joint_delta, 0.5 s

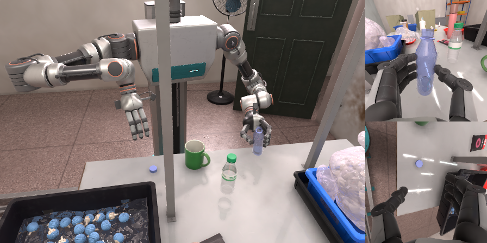R joints 86 67 -80 140 -110 83 -111, 414 -251 918, 44 7 -89, 89 7 45, 80, tips 0 -49 145, 23 48 147, 0 48 147, -23 48 147. L joints -9 37 -8 130 -163 28 -81, 530 200 855, 92 -35 -14, -37 -91 -16, 34, tips 0 25 143, 23 -27 147, 0 -26 146, -23 -25 146. Torso joints 612. Base. Camera 1173 -318 1475, -79 25 -57, 30 95 0

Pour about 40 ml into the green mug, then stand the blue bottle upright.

R500499500500500501500501t500499500i500500500m500500500r500500500 L444405546378554309418485t500468484i500520494m500519494r500518495 B500500500
